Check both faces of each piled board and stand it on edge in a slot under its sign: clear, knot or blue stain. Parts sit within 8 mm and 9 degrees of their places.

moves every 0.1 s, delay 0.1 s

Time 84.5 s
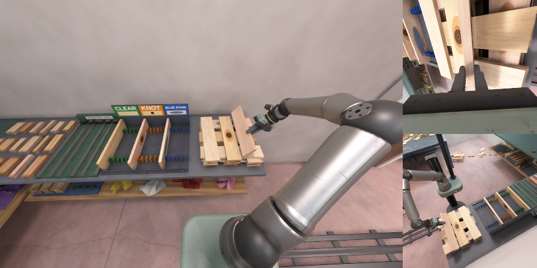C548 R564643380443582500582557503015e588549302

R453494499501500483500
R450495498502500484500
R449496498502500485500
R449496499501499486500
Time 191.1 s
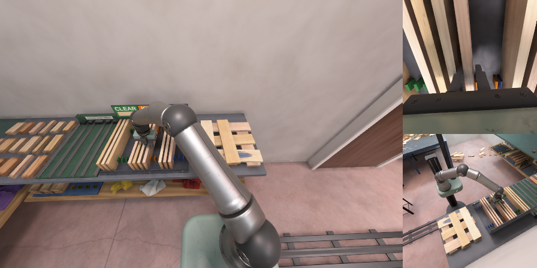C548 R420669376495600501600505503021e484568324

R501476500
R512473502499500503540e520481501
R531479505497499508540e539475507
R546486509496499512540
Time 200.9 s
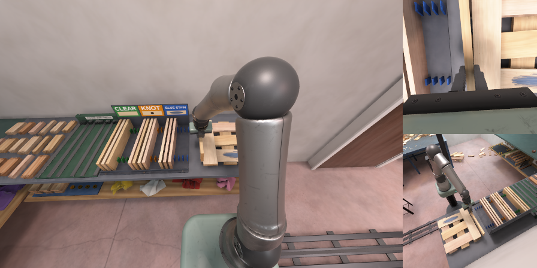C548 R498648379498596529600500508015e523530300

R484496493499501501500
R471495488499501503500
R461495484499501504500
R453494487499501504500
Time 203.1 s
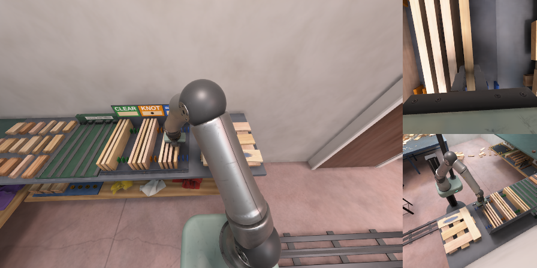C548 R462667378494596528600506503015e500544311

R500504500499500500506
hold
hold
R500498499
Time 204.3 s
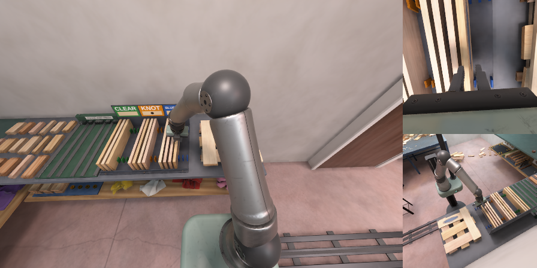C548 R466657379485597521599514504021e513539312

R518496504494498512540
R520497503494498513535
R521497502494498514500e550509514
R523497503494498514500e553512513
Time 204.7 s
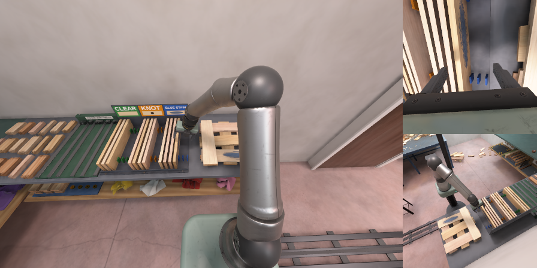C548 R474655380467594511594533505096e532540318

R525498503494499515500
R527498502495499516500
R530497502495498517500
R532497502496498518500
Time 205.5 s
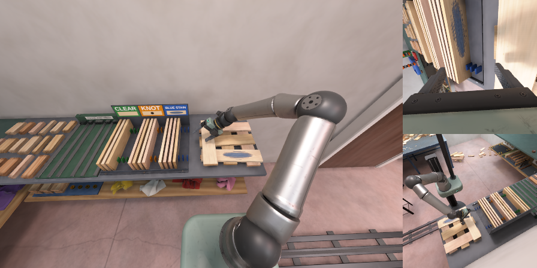C548 R499652382425567497567575502096e580559322

R535501498499500519500
R536502497499500519500
R537504497499501519500
R534505495499501518500
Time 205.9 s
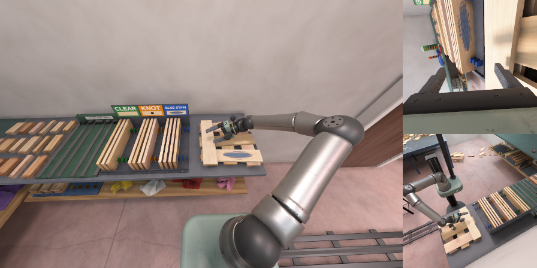C548 R515652381410542496542591501096e601576317

R529506494500501515500
R522506496500501511500
R513504497500500507500
R506503498
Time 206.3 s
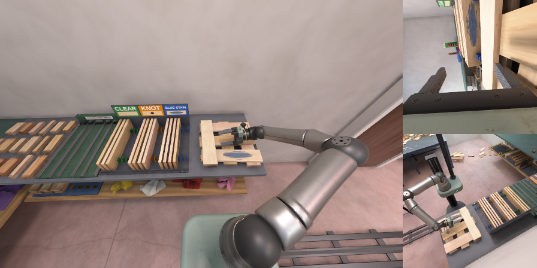C548 R527655379402521498521598500096e612591311

R501501499500500501500
hold
hold
R500500500
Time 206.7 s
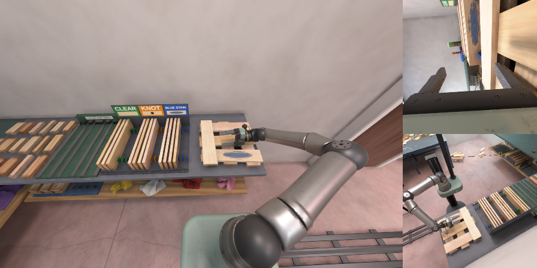C548 R529655378402518498518598501096e613594310

R499502500
R498506500
R493512500
R486519500
R479518500
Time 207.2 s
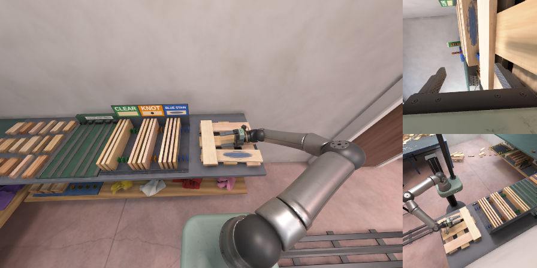C548 R528658378402518498518598501096e613595311

R476510499
R478503499
R482501500
R487500500
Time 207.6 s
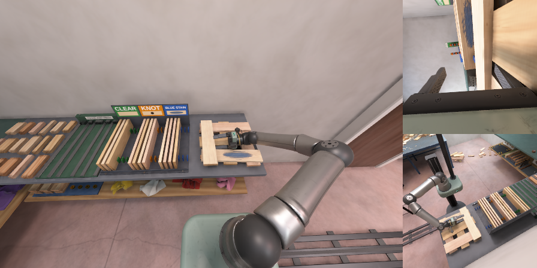C548 R518663378402518498518598501096e611599316

R492500499
R496500500
hold
hold
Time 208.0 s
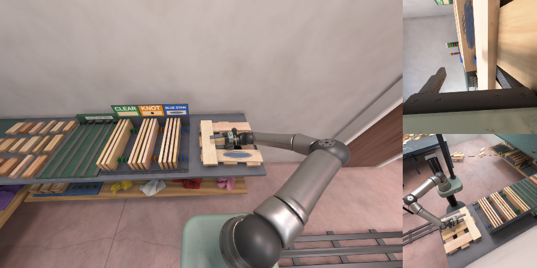C548 R514663378402518498518598501096e610600317

R500500500500500500460
hold
hold
hold
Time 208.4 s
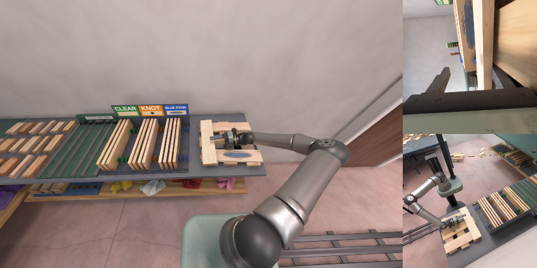C548 R514663378402518498518598500064e610600317

R500500500500501499489
R501502500501505496500
R501503501503509492489
R501504501504511490500
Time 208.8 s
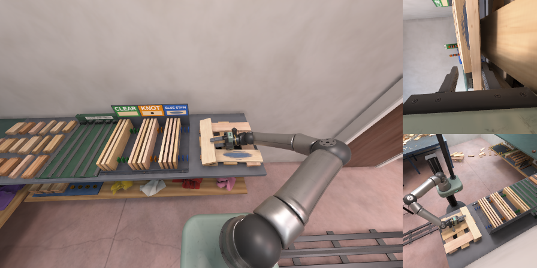C548 R514664378402521501521598500046e610598316

R500504501504512490489
R501504501504512490500
R501504501504510491500
R501503501503506495500
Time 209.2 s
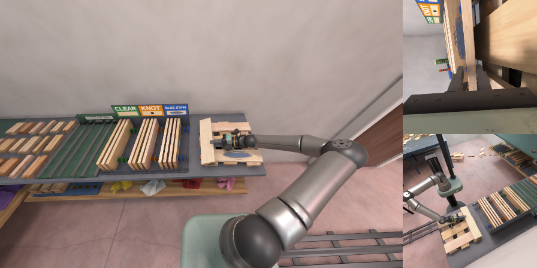C548 R514665379408534519535594501024e613592310

R501501501501502498500
hold
hold
hold
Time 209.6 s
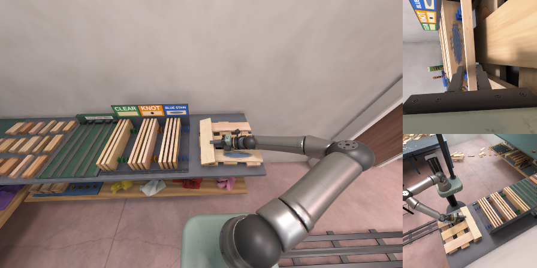C548 R514666379411539525540592502024e614591308

R500500500500500500476
hold
hold
hold
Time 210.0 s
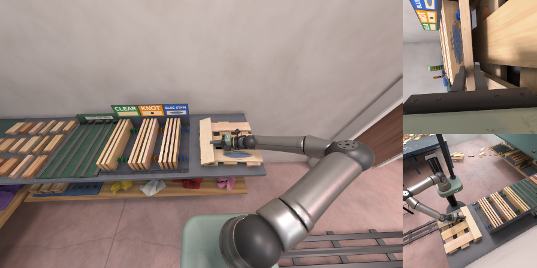C548 R514666379411538525540592501016e614591308

hold
hold
R500497500500500497500
R499493499501500494500
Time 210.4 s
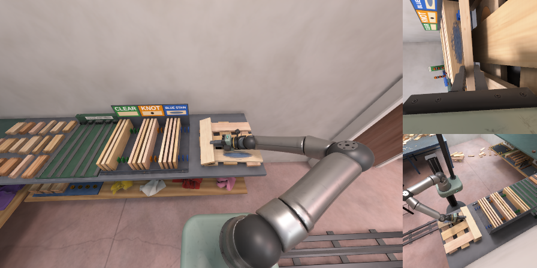C548 R514666379411538525539592501015e614591308

R497485499501500490500
R495478499501500487500
R492474500501499484500
R490474499501499482500
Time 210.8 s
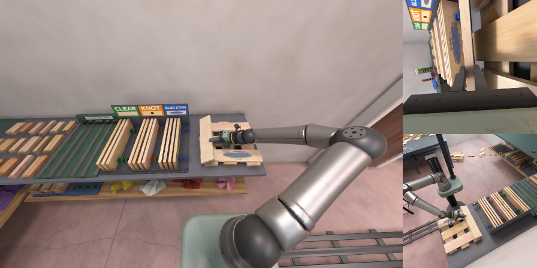C548 R513659379419553526555584502015e607576308

R488477499502500482500
R487479498502500482500
R485482498501499482500
R483485498501499482500
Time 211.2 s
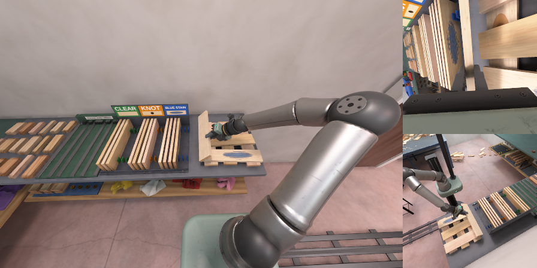C548 R508649378437573526576565503015e584548306

R483488499501500483500
R484490499501500485500
R485493498502500487500
R486495498502500488500
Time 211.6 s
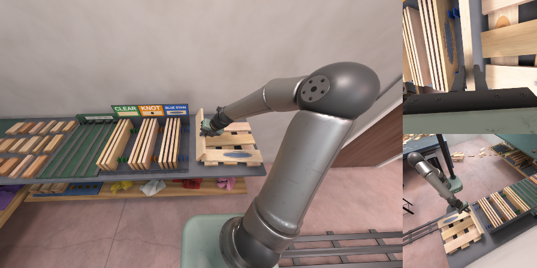C548 R500644378457586526590544503015e556533302

R486496498501500489500
R486497499501499490500
R486497499501499490500
R486498498501500489500
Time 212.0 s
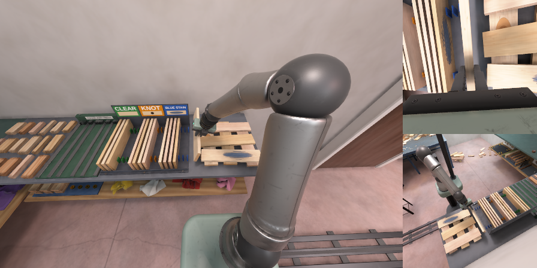C548 R494643377472592527596528504015e539529299

R486498498501500489500
R486499498501500489500
R486499498501500489500
R486499498501500489500
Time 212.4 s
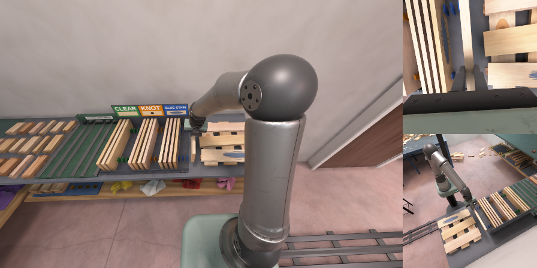C548 R488643376488595528599512504015e527529297

R490500499501500491500
R494499500501500494500
R497499500501499497500
hold
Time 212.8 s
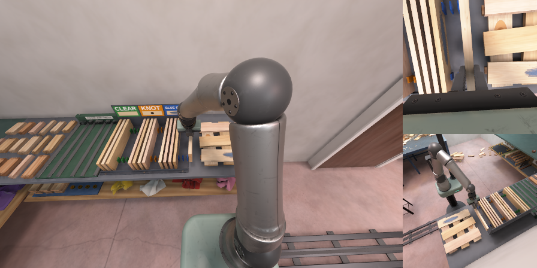C548 R484642376499596529600499504015e519530297

hold
hold
R504499491
R507499483
R506499487
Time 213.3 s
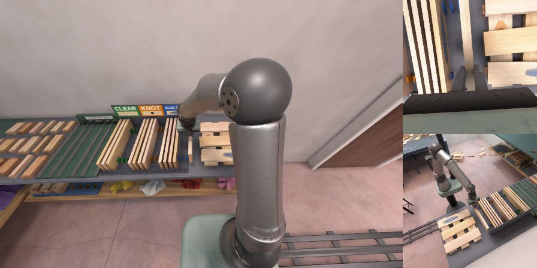C548 R485643374499596529600499505015e520529296

hold
hold
hold
B500501500
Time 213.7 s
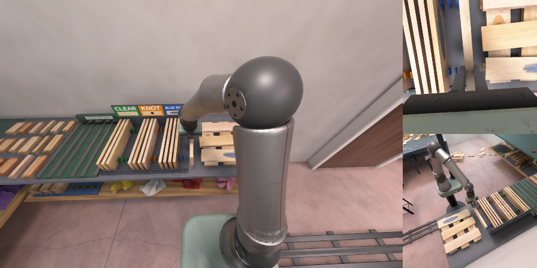C548 R486643371499596529600499505015e520528294

B500508500
B500516500
B500519500
B500512500
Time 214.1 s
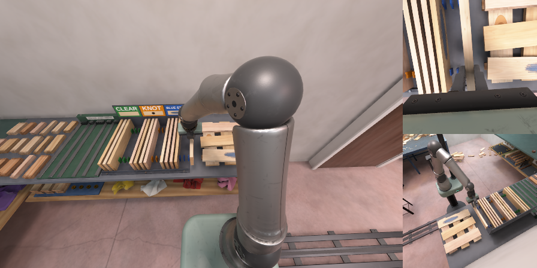C548 R486642371499596529600500505015e520528294

hold
hold
hold
hold
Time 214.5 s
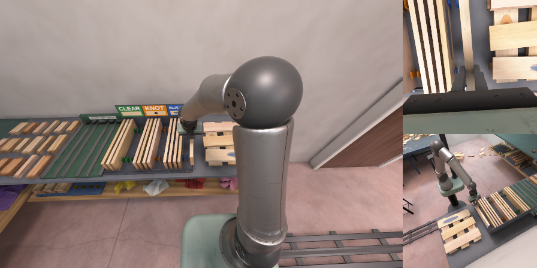C548 R486642371499596529600499505015e520528294

hold
R493498501
R484497503
R470496504500500500500
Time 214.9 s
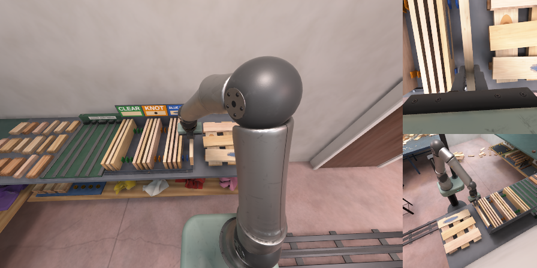C548 R486642371499596529600499505015e520528294

R459495504
R451495502499500500500
R448496500
R448497498
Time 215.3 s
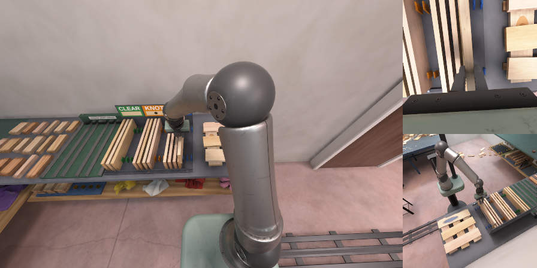C548 R469640373500596527600499504015e513532298

R448497497
R448498496
R448499496500500501500
R448500496
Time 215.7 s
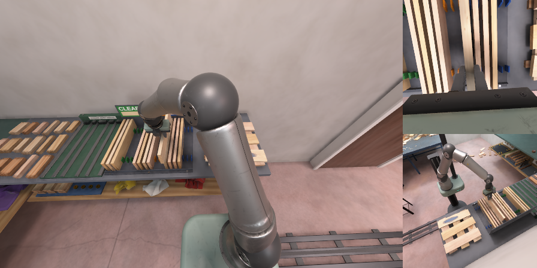C548 R445640372500596527600499504015e501537301

R447500496
R447500496500500501500
R447500497500500502500
R448501499501499503500
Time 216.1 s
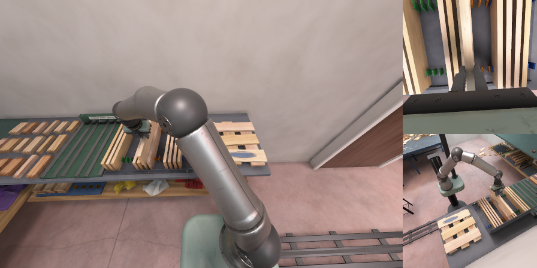C548 R422640370499597526600500504015e488546305

R448501501501499503500
R451501503501500503500
R455503506501501504500
R460508509501500505500
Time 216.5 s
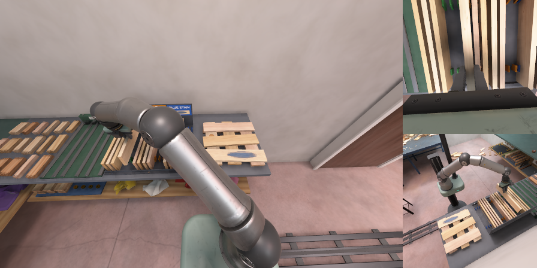C548 R400640370496596526600504504015e475560307

R467516511501500505500
R481527510
R494535508
R500535507
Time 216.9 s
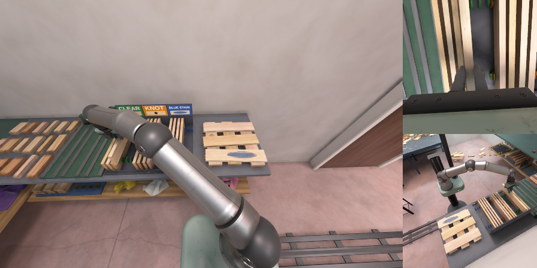C548 R386648374490596527600509503015e467575311

R501530505
R500523503
R500518502
R499514502501500499500
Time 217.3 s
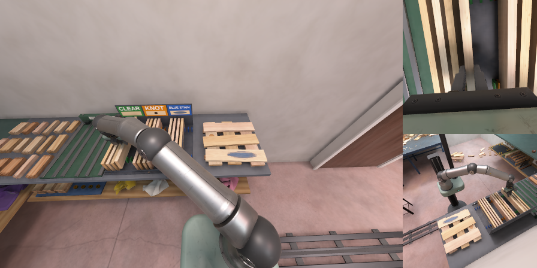C548 R386662377490596527600509504015e465582313

R499512500501500497500
R499508500
R499505500500500498500
R500502500
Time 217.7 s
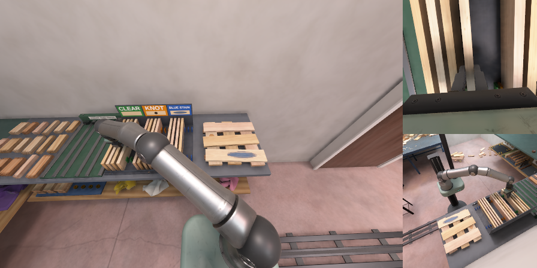C548 R385667377493596527600507503015e463587313

hold
hold
R500503500500500500510
R500503500500500500506
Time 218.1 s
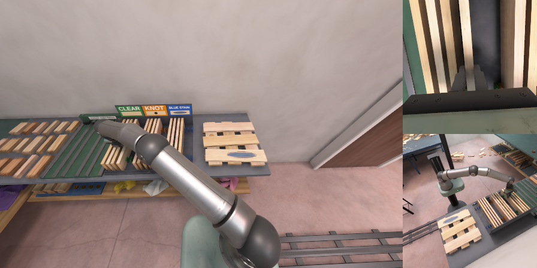C548 R385667377493596527600506503015e462588313

hold
hold
R500498500
R500496500
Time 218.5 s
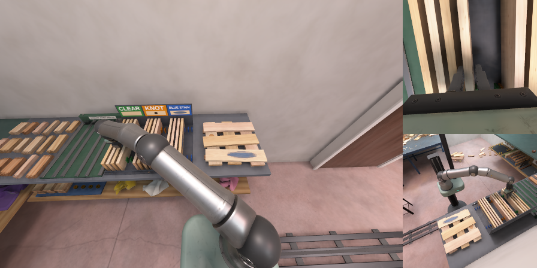C548 R385668377493596527600506503021e462588313

R500489500
R500480500
R500476500
R500479500
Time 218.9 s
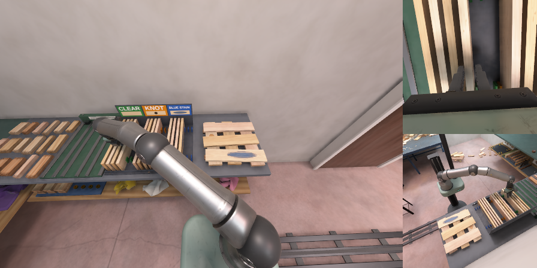C548 R385665377493596527600506503021e463586313

R500487500
R500494500
hold
hold
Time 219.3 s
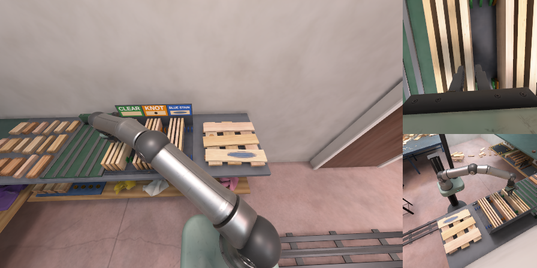C548 R385657377493596527600506503021e463583312

hold
B500497500
B500489500
B500478500
B500466500
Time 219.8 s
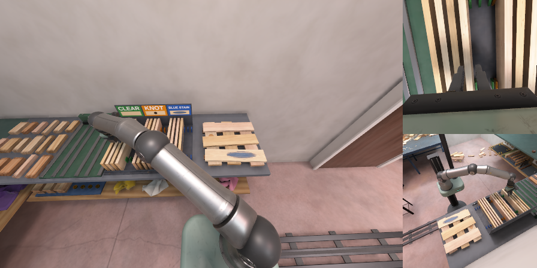C548 R385657377494596527600506503021e464584312

B501456500
B501448500
B500442500
B500438500
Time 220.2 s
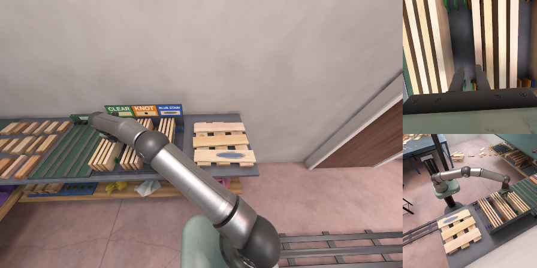C548 R385657377494596527600506503021e463584312

B500435500
B500435500
B500438501
B501443501
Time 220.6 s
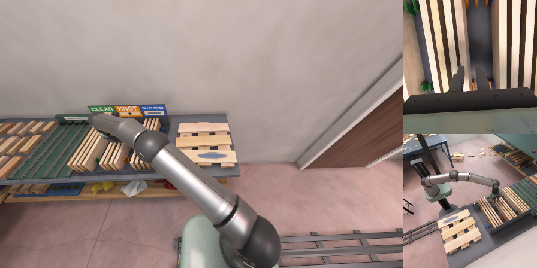C548 R385657377493596527600506503021e463584312

B501450500
B500458500
B500467500
B500478500
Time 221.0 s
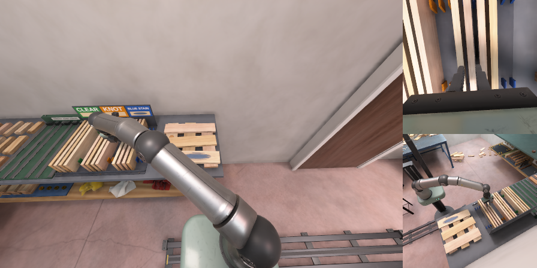C548 R385657377493596527600506503021e463584312

B500490500
hold
hold
hold
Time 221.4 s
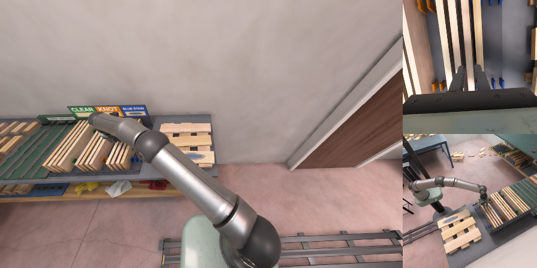C548 R385657377493596527600506503021e463583312

hold
hold
R501500500500500502540
R503500500499500504540
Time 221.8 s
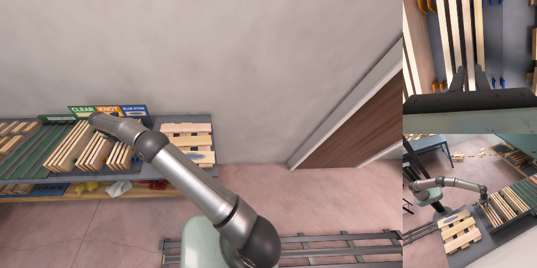C548 R385657377493596527600506503021e463584312

R507500501497501508540
R509500501497502511535
R512499500497503514500
R514499499496503516500
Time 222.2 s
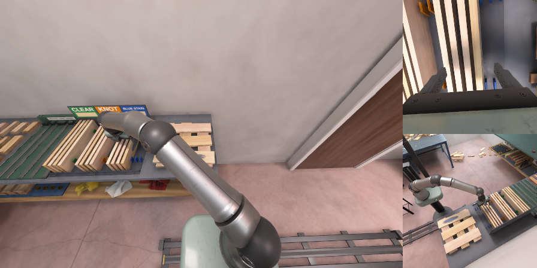C548 R388657377481595525598520501096e469575314

R517498499496504517500
R518498498497505517500
R519497496498506516500
R520497495498508515500
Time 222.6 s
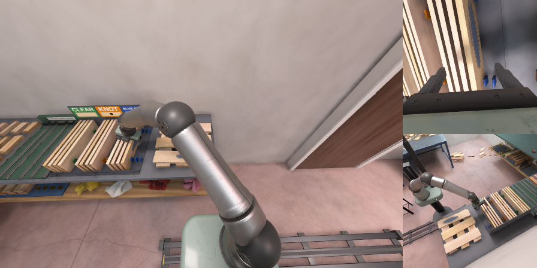C548 R396656377459588523590544493096e483562318

R521497494499509515500
R522497494500509515500
R523498494500510513500
R523498493501511512500
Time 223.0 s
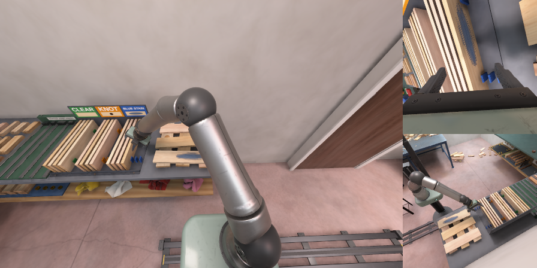C548 R404655374445579528578561483096e496553320

R523497491502512512500
R524497491502513511500
R525498490503514510500
R525498490504514509500
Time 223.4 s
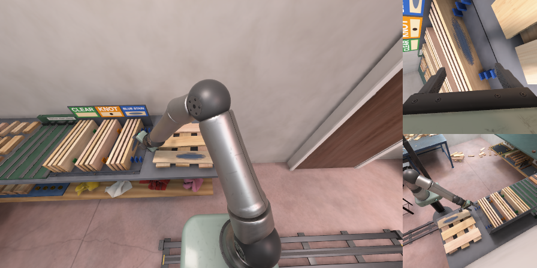C548 R416654370438566542559575471096e504547317

R525498490504515509500
R525499489504515508500
R525500488505516507500
R526500488506516507500
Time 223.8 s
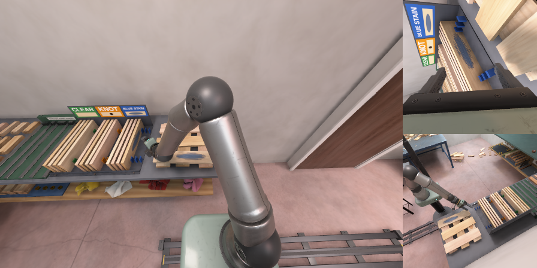C548 R427653365441554560541584464096e504543312

R525500487506516506500e485500490
R525501486506517505500
R525502485506518505500
R525503486506518505500
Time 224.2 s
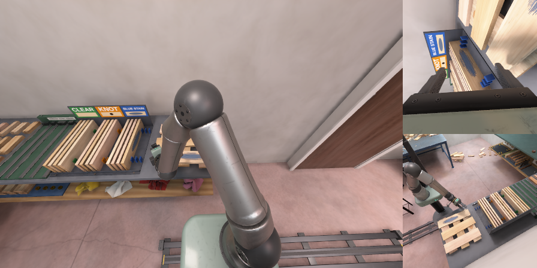C548 R438653359454543578524590464096e498543308

R524503485507517504500
R522504484508517503500
R521506484508517503500
R520507484508517503500
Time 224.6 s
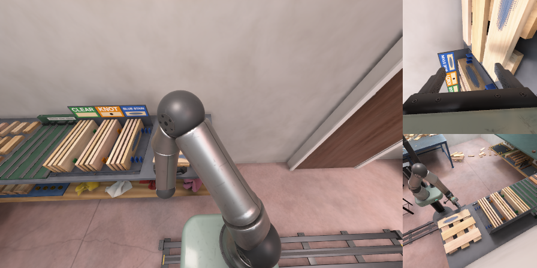C548 R449655352474532591509595469096e489548307

R518508484509516502500
R516509485509515501500
R511507488506511501500
R506504493504506500500
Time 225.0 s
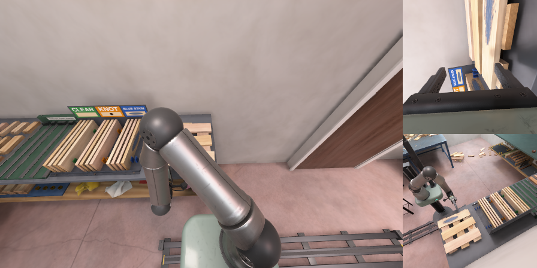C548 R457658345495520598501598480096e476559307

R503502497
hold
hold
R500504502
